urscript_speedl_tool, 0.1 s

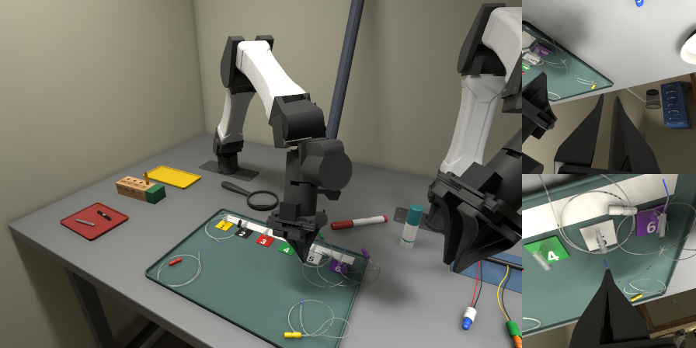R 78 391 423, -7 92 -38, 86 -13 -49, 0. L 265 295 307, -57 81 -14, 21 -2 -98, 14. Camera 422, 0 46 89, 100 1 0

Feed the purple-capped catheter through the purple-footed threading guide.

speedl(in_tool([0.015, 0.010, -0.004, 0.00, 0.02, -0.05]), a=5) # right
rq_move(255) # right
speedl(in_tool([0.000, 0.000, 0.000, 0.00, 0.00, 0.00]), a=5) # left
rq_move(208) # left
